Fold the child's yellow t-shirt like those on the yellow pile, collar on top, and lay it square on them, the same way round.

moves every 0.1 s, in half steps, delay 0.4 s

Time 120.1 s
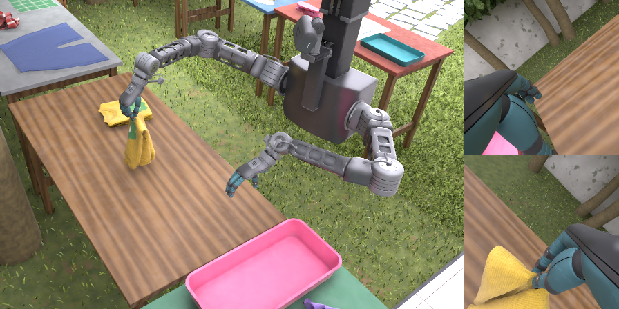C539 R417761621502599512433510426000t516542624i522555627m502549625r487547622e483718709 L526777544485599492588517545096t515510624i521396624m504395625r487395621e638731517

R505500493
hold
hold
hold
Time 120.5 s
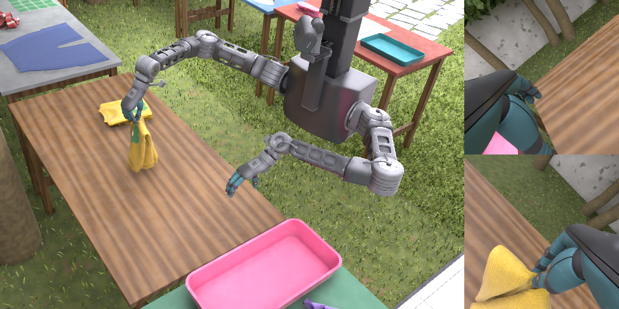C539 R420761617505599514434514426000t516542624i522555627m502549625r487547622e482717705 L526777544485599492588517545096t515510624i521396624m504395625r487395621e638731517

hold
hold
hold
hold
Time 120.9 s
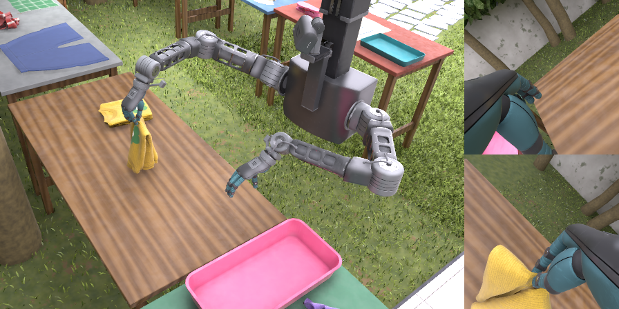C539 R420762617505599514434514426000t516542624i522555627m502549625r487547622e482717705 L526777544485599492588517545096t515510624i521396624m504395625r487395621e638731517

hold
hold
hold
hold
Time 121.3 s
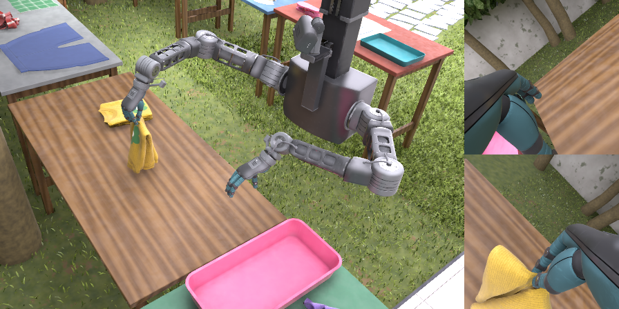C539 R420762617505599514434514426000t516542624i522555627m502549625r487547622e482717705 L526777544485599492588517545096t515510624i521396624m504395625r487395621e638731517

hold
R498500499
R497500498498498499500
R495500494499496497500
R490502493499494497500
R488504492498492499500
R488506492498490499500
R488508492498488499500
R488510492498486496500
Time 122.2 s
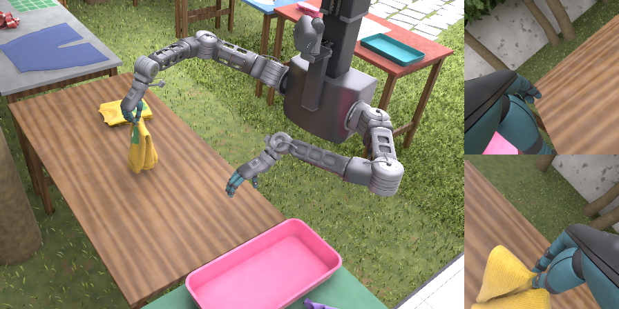C539 R419762616506599514436514425000t516542624i522555627m502549625r487547622e481717704 L526777544485599492588517545096t515510624i521396624m504395625r487395621e638731517

R492512494498486496500
R497516498497486498500
R504522505496488499500
R514528512494492501500
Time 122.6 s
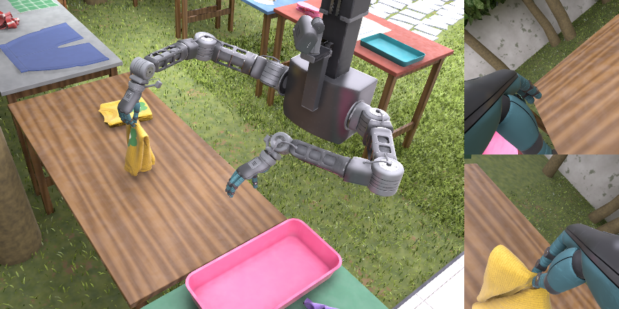C539 R417763614506599513442514420000t516542624i522555627m502549625r487547622e481718701 L526777544485599492588517545096t515510624i521396624m504395625r487395621e638731517

R522528518496494502500
R525526520495496504500
R529520522493500503500
R533514523491502503500e517514556
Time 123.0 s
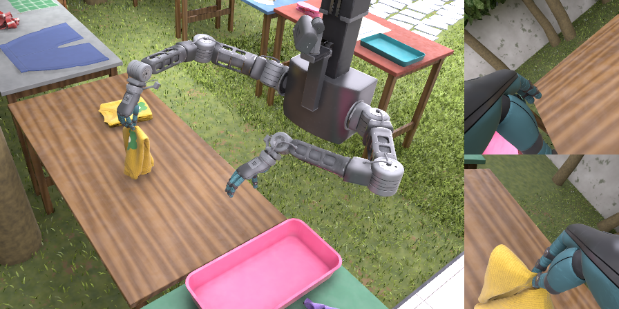C539 R417766614507599511449513415000t516542624i522555627m502549625r487547622e480720701 L526777544485599492588517545096t515510624i521396624m504395625r487395621e638731517

R538508526489502505500
R541508526489502505500
R541510528489502505500
R542510527489502505500
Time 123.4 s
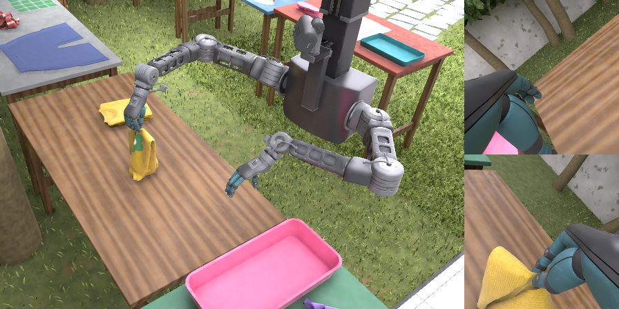C539 R422772618504600507451508413000t516542624i522555627m502549625r487547622e482724709 L526777544485599492588517545096t515510624i521396624m504395625r487395621e638731517

R541512528488504506500
R541516528487506508500
R543520529487508508500
R543522529485508507500
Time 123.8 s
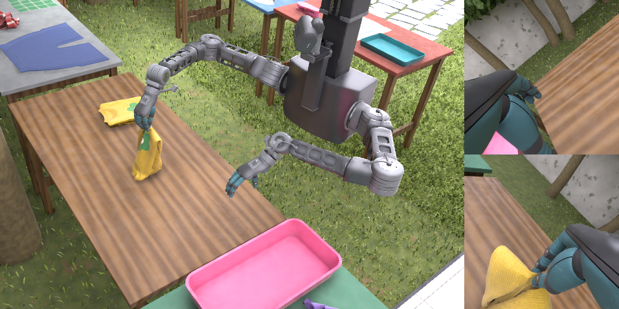C539 R430774623500600499449499414000t516542624i522555627m502549625r487547622e487728722 L526777544485599492588517545096t515510624i521396624m504395625r487395621e638731517

R541522528485508507500
R541524528487508508500
R541528528487506508500e553544546
R540530527486506510500
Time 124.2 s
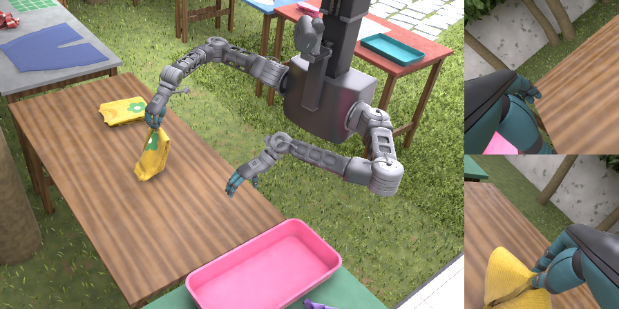C539 R439777629493599490446488417000t516542624i522555627m502549625r487547622e494736734 L526777544485599492588517545096t515510624i521396624m504395625r487395621e638731517

R538530526486508510500
R540534527486510510500
R538536526488510511500
R539540524488510511500e569544530
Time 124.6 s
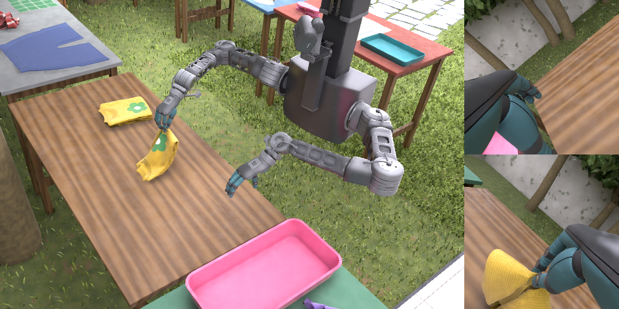C539 R447782634486597481443477422000t516542624i522555627m502549625r487547622e504745744 L526777544485599492588517545096t515510624i521396624m504395625r487395621e638731517

R537542523487510513500
R536542522485508511500
R533544523485508511500
R531542522488510511500e583554511
